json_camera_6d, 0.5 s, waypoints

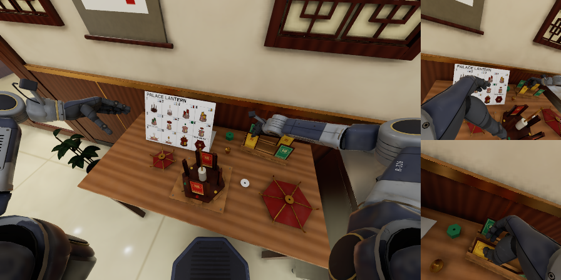R 233 -36 789, -28 51 82, 42 -70 58, 18, tips 15 30 124, 23 64 125, 6 63 125, -10 40 66, -21 39 60. L -319 -72 511, 78 48 40, -15 76 -63, 96, tips 15 12 123, 21 -106 124, 4 -106 125, -13 -107 122, -28 -104 102. Base. Camera 738, 0 -64 -77
{"right": {"position": [0.233, -0.036, 0.789], "rotation": [-0.862, -0.507, 0.022, 0.425, -0.697, 0.578], "gripper": 0.018, "thumb": [0.015, 0.030, 0.124], "index": [0.023, 0.064, 0.125], "middle": [0.006, 0.063, 0.125], "ring": [-0.010, 0.040, 0.066], "little": [-0.021, 0.039, 0.060]}, "left": {"position": [-0.319, -0.072, 0.511], "rotation": [0.611, -0.430, -0.664, -0.146, 0.764, -0.629], "gripper": 0.096, "thumb": [0.015, 0.012, 0.123], "index": [0.021, -0.106, 0.124], "middle": [0.004, -0.106, 0.125], "ring": [-0.013, -0.107, 0.122], "little": [-0.028, -0.104, 0.102]}, "base": [0.000, 0.000, 0.000]}

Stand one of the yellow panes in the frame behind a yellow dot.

{"right": {"position": [0.233, -0.029, 0.798], "rotation": [-0.862, -0.507, 0.020, 0.424, -0.699, 0.576], "gripper": 0.018, "thumb": [0.015, 0.030, 0.124], "index": [0.023, 0.064, 0.125], "middle": [0.006, 0.063, 0.125], "ring": [-0.010, 0.040, 0.066], "little": [-0.021, 0.039, 0.059]}, "left": {"position": [-0.319, -0.072, 0.510], "rotation": [0.612, -0.429, -0.665, -0.146, 0.765, -0.627], "gripper": 0.096, "thumb": [0.015, 0.012, 0.123], "index": [0.021, -0.106, 0.124], "middle": [0.004, -0.106, 0.125], "ring": [-0.013, -0.107, 0.122], "little": [-0.028, -0.104, 0.102]}, "base": [0.000, 0.000, 0.000]}
